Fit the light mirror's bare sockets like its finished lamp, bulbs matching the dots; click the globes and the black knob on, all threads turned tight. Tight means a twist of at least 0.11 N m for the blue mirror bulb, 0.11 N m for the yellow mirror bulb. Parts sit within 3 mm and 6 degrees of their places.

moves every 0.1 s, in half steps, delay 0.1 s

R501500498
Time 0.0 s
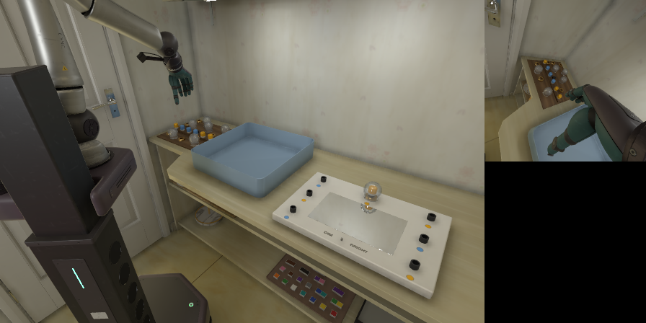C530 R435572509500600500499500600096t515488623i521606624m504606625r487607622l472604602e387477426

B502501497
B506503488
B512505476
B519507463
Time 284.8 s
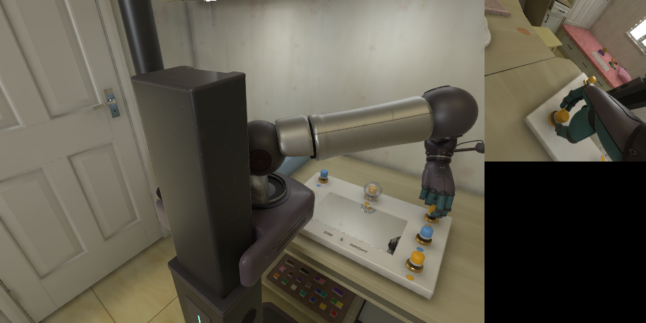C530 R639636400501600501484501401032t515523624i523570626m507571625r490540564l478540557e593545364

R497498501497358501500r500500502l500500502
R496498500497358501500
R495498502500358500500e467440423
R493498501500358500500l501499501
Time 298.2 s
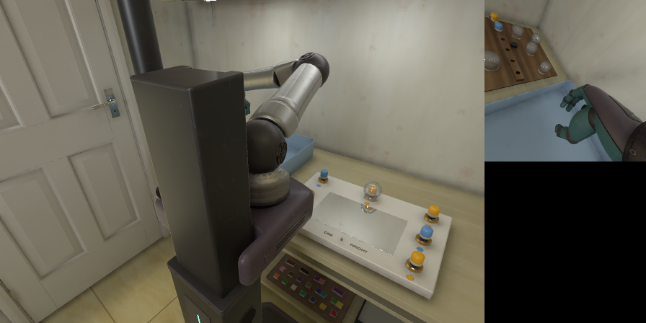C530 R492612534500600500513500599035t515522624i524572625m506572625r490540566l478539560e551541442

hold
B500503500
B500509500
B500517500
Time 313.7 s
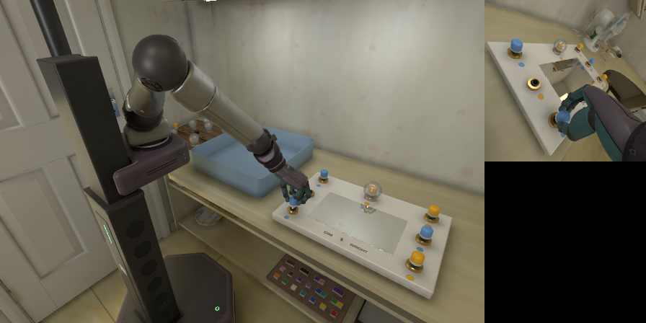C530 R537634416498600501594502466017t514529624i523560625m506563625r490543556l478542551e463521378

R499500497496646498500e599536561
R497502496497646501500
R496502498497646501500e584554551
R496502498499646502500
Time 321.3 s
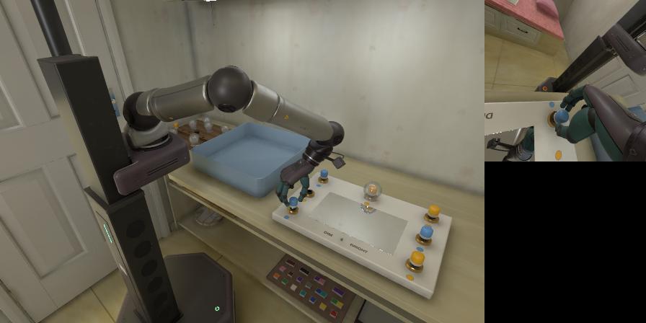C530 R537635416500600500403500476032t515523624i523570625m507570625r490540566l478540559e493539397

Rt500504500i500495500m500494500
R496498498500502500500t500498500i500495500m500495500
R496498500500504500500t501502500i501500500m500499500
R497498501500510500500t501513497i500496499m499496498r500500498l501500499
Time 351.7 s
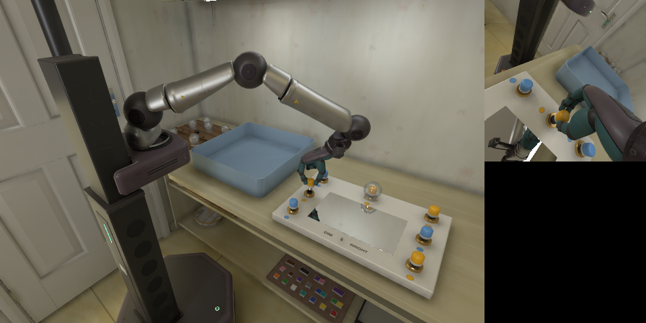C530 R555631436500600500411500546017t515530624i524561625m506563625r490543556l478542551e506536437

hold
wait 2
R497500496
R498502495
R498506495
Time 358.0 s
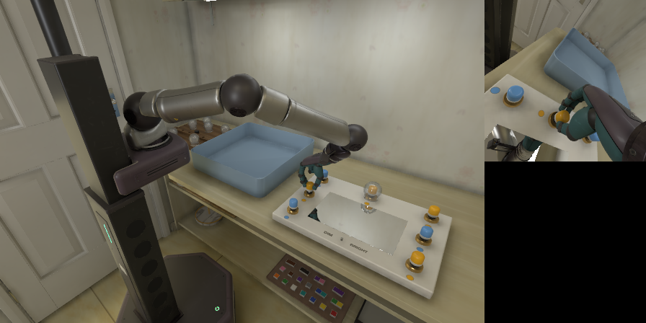C530 R555635436500600500429499571020t515528624i524562625m506564626r490543556l478542551e500545405

R499500502498400499500t500494500i500508500m500507500r500499502l500500502
R497498501500376500500t501497500m500505500r500498506l501498505
R497498501499364502500i500504500m500502500r500499504l500499503
R497498501499360502500l501498505
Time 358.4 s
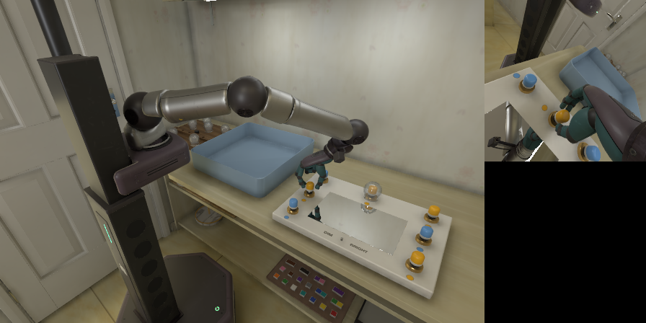C530 R555635436501600500403501524033t515523624i524570625m506571626r490541560l478540555e505548416

R497496501499356502500r500498504
R497496501498356499500
R498496499498356499500l500500502
R498496499498356499500m501500500r500500502
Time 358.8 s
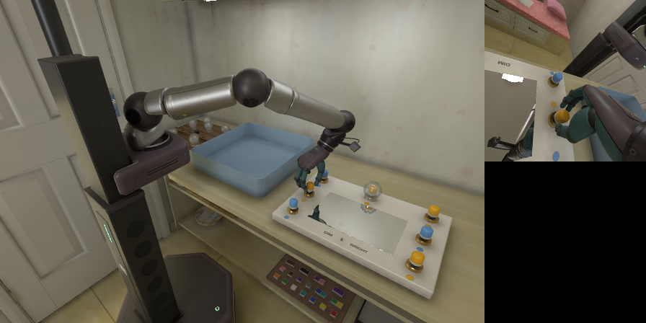C530 R555635436500600501410501457033t515523624i524571625m506571626r490540564l479539558e506544423

R497496501497356501500
R497496501497356501500r500501501
R497496501499356502500
R497498501500358500500
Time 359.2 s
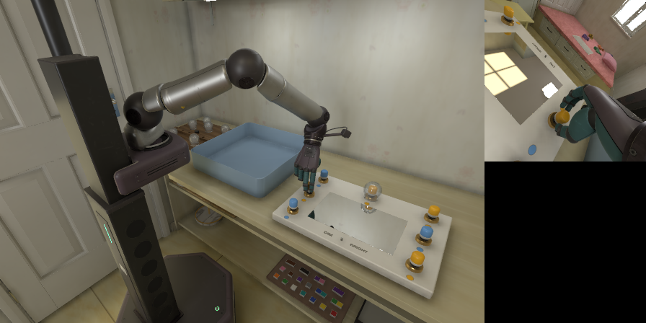C530 R555635436500600500477500403033t515523624i524571625m507571626r490540566l479539559e500528423

R496498503500358500500
R495498504500358500500
R494498503500356500500
R495498502500356500500e442452436
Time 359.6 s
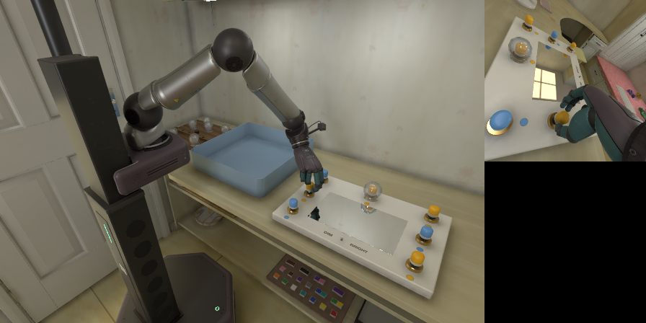C530 R556635436500600500544500410033t515523624i524571625m507571626r490540566l479539559e495520418

R493498501500356500500
R493498501501358498500
R493498501501358498500e452488430
R494498499501358498500
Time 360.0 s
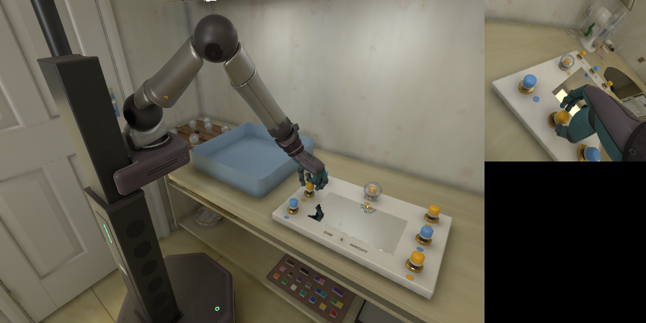C530 R556635436499600500595500468033t515523624i524571625m507571626r490540566l479539560e486513409

R496498498501358498500
R497498496501358498500e498516478
R498498495500358500500
R498498495500358500500
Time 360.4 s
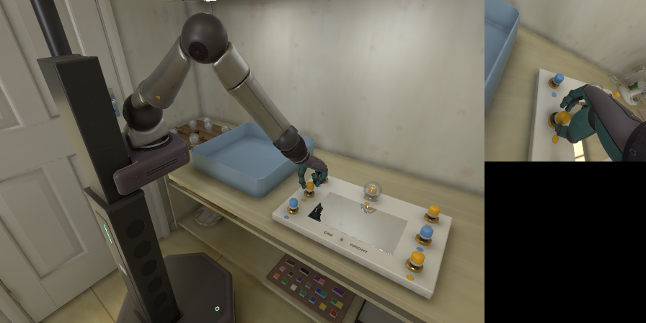C530 R555635437500600500589500545033t515523624i524571625m507571626r490540566l479539559e482513402

R498498495502358501500
R497500494502358501500
R498500492502358501500
R498498495500358500500
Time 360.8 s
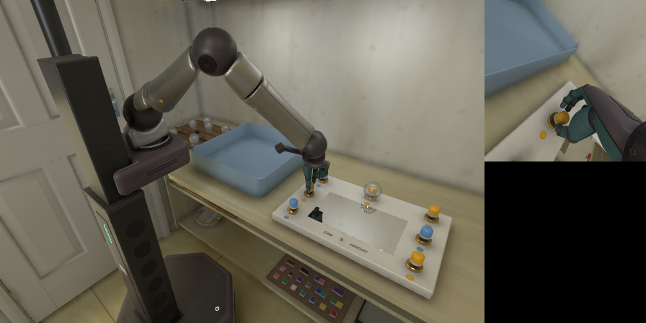C530 R555635437500600500531500595033t515523624i524571625m507571626r490540566l479539559e488521402

R500498496500358500500
R501498498499358502500
R501498498499358502500
R500498500499358502500
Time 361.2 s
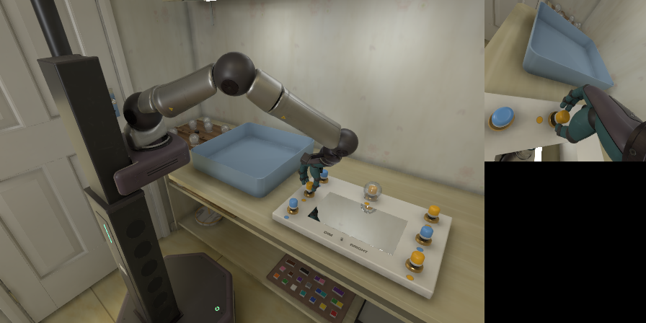C530 R555635436501600500445500584033t515523624i524571625m507571626r490540566l479539559e500537411

R502498501499362502500
R501496503499382502500
R501496503500408500500
R501498503500426500500
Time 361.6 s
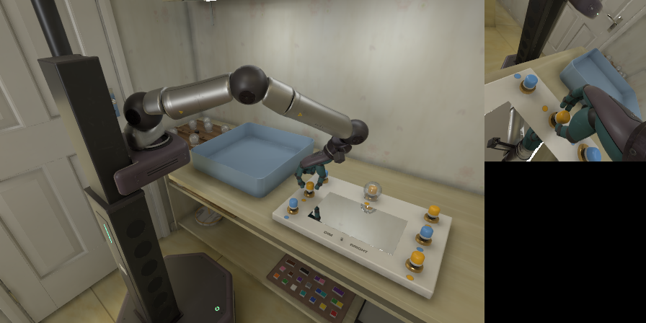C530 R555635436500600500406500533033t515523624i524571625m507571626r490540566l479539559e505543421

R499500502500434500500e507512513
R499500502500444500500e501522482
R499498502498464499500
Re499514481
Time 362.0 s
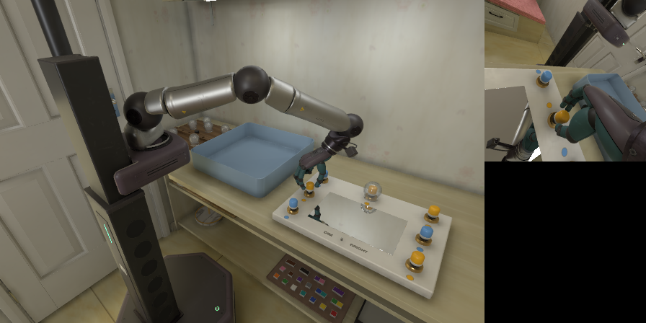C530 R555635436500600501400500494033t515523624i524571625m507571626r490540566l479539559e506544424

hold
R497498501500498500500
R498500499
hold
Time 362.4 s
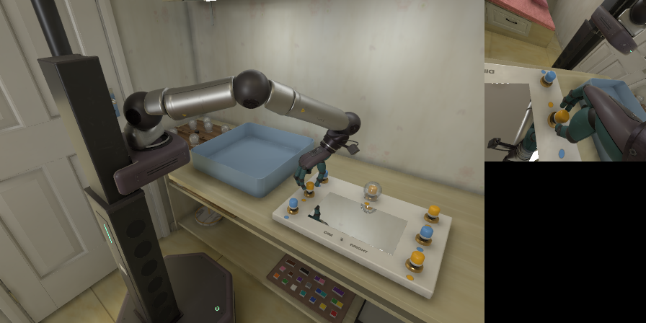C530 R555635436500600500401500487033t515523624i524571625m507571626r490540566l479539559e506546422

hold
Rt500505500i500495500m500494500
R496498498500502500500
Rt500505500i500495500m500494500
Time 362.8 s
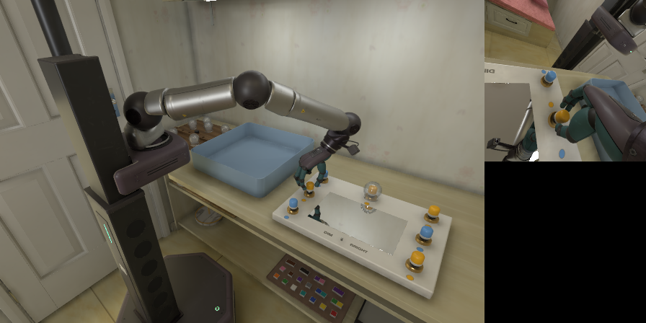C530 R555635436500600500401500486030t515524624i524569625m507569626r490540566l479539559e506546422

R496498498500504500500t500504500i500495500m500495500
Rt500504499i500498500m499497499
R497498501500508500500t501514496i499494498m499493497r500500498l500500498
R497498501500526500500t503524491i498491496m499489494r500500497l501500497
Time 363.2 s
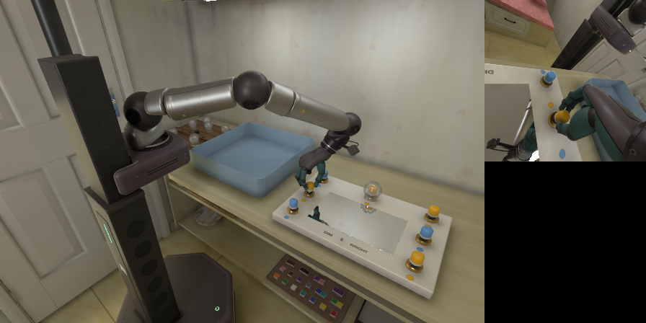C530 R555635436500600500401500488021t515527625i524563626m507564626r490540566l479539559e506546422

R496498500500550500500t503526490i498490496m500488494
R496498500501582498500t503526490i498489496m500487494r500500497l501501497
R496498500500610500500t503525491r500500497
R496498500500630500500m499487495l500500498
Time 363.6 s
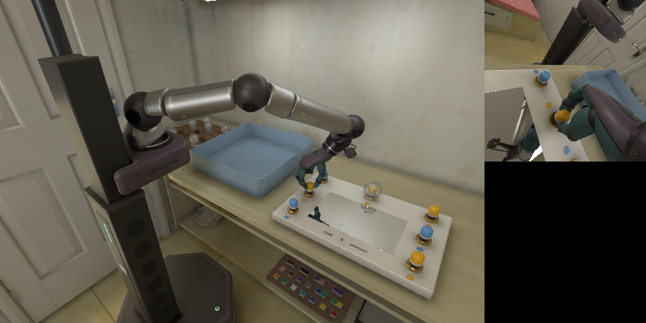C530 R555635436500600500402500518018t515530624i523562624m507563625r490540562l479540556e505547416

R497498501500638500500r500500497l500500498
R496498503502642501500
R498498504502642501500i499489497r500501497l500501498e432446401
R499498502502644501500
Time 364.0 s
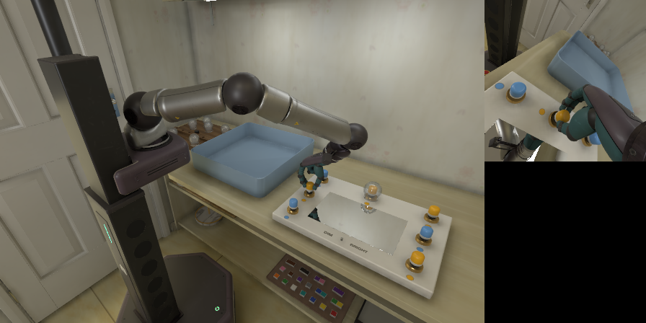C530 R555635436500600499439501579018t515530624i523562624m506563625r491540559l479540553e497541401

R499498502502644501500
R499498502503642499500t502526491r499501499l500501499
R499498502501642498500t501523492i498491497m500489495
R499498502501642498500t501518495i498494498m500492497r499501499l500501499
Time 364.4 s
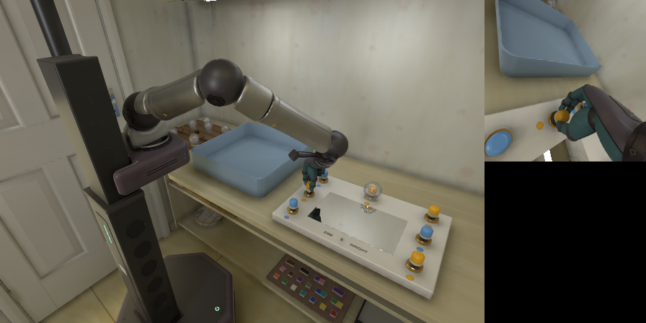C530 R555635436500600500503500600017t515529624i524561625m506562625r490541557l479541552e488533393

R499498502500642500500t501521493i498493497m500491496r500502499
R500498500500642500500t502525491i499491497m499490495
R500498500500640500500t502527490i499490497m499488495
R500498500499640497500t503527490
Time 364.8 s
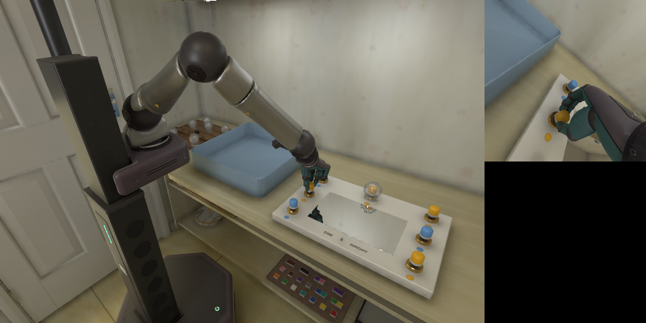C530 R555635437499600500573501569018t514529624i523561624m506562625r490543556l478542551e481519394

R499498497498640499500i498491497e533434660
R499498497496634498500
R499498497496626498500e533466680
R502496496496624498500e528490639
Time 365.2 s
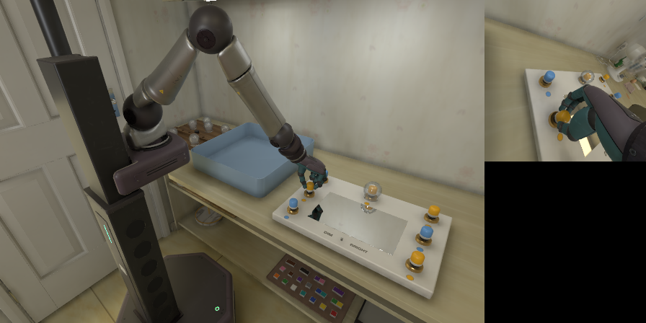C530 R555635437499600502600501499017t513529624i524561625m505562625r490543556l478542551e485508416

R502496496496624498500e527510595
R500498496497628501500
R499498497498632504500
R498498499500636504500t503526491i499492497m500490495
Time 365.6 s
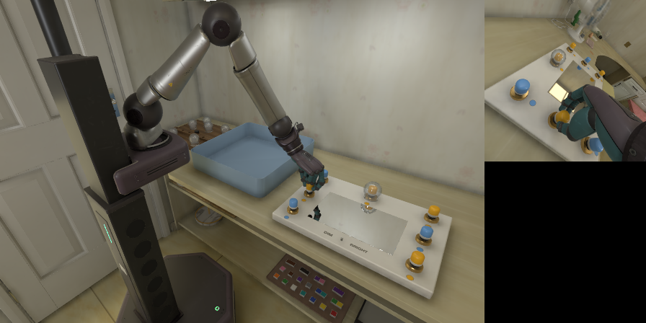C530 R556635436501600501570500429018t514528624i523561625m505561625r490543556l478542551e491510436

R496498498501640503500
R496498500501640503500t503525492m500491496
R496498500499640502500
R497498501499640502500
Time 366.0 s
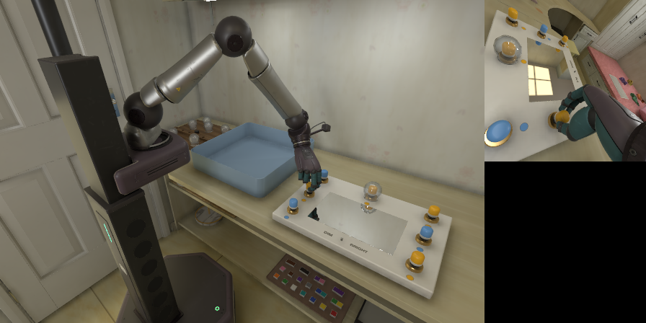C530 R555635436501600500501500400018t515528624i524560625m505561625r490543556l478542551e498520439

R497498501501640503500t502524492i498493498
R497500501502640501500t502523492i498494498m500492496
R497500501502640501500e534594455
R497500501502640501500i499493497e525596425
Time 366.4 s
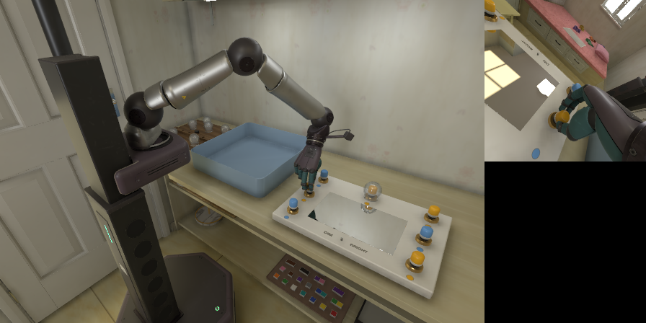C530 R555636436501600500438500421018t515528624i523561625m505561625r490543556l478542551e503529438

R497500501502640501500t502525491i499491497m500490496e514594400
R497500501502642501500t502527490e500588384
R497500501502642501500i498490497e486582369
R497500501502642501500m500489495e467572356
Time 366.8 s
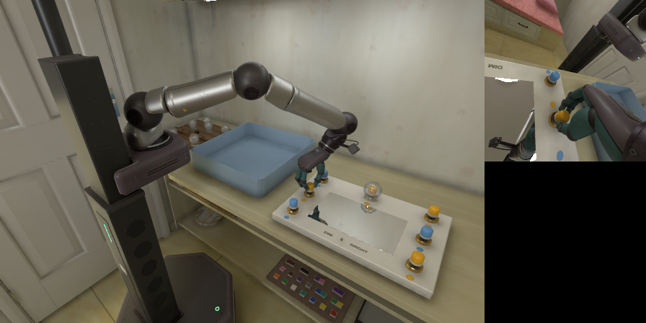C530 R555636436501600500401501486018t515529624i524561625m506562625r490543556l478542551e506543425

R498500499502642501500e451564349
R498498499502624501500e447548368
R500498500502584501500t503526491i498492497m500490496
hold
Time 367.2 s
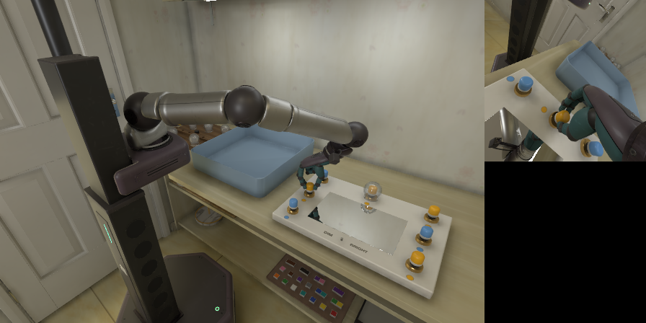C530 R555636436500600499418500558017t513529624i524560625m506562625r490543556l478542551e500553403

R499498502t505524492
Ri499493498m500490496
Rt505523492
hold
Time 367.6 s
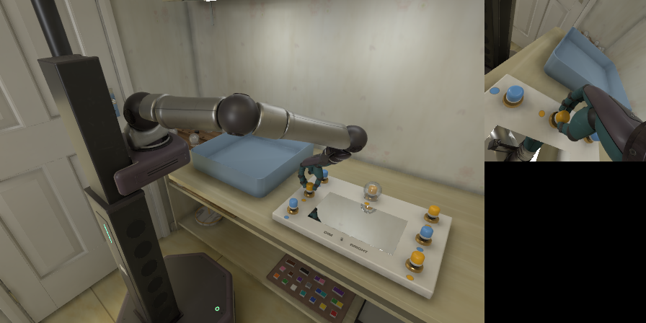C530 R555636436499600500431499572018t513529624i524561625m506562625r490543556l478542551e497555397

Rt503513497i499496499m500495498
R500498500501498498500t500501500i499500500m500499500
R502498501501492498500t500498500i500502500m500502500
R503498499501482498500t500497500i500504500m500504500
R503500499499458497500t501495500i500507500m500508500r500499502l500499501
